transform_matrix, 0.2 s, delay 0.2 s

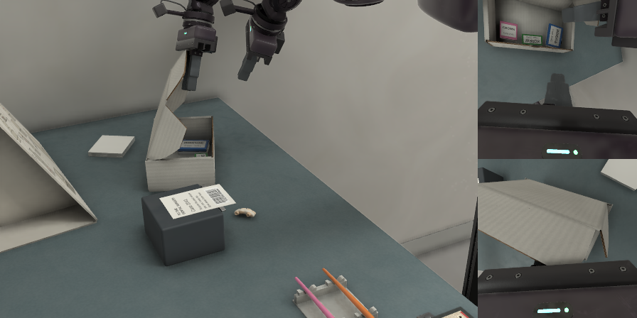R 601 -154 170, 22 38 -90, 34 -89 -30, 15. L 488 -107 203, 32 -34 -88, -11 -94 32, 0. Base. Camera 633 1098 614, -9 -89 -45, -99 12 -3
right matrix: 0.916 0.337 0.218 0.601 0.238 -0.894 0.380 -0.154 0.323 -0.296 -0.899 0.170; gripper: 0.015
left matrix: 0.940 -0.113 0.322 0.488 0.005 -0.939 -0.343 -0.107 0.342 0.324 -0.882 0.203; gripper: 0.000
base: 0.000 0.000 0.000

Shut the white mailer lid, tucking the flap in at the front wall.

right matrix: 0.917 0.399 0.005 0.640 0.348 -0.803 0.483 -0.083 0.197 -0.442 -0.875 0.124; gripper: 0.084
left matrix: 0.940 -0.113 0.322 0.488 0.005 -0.939 -0.343 -0.106 0.341 0.324 -0.882 0.203
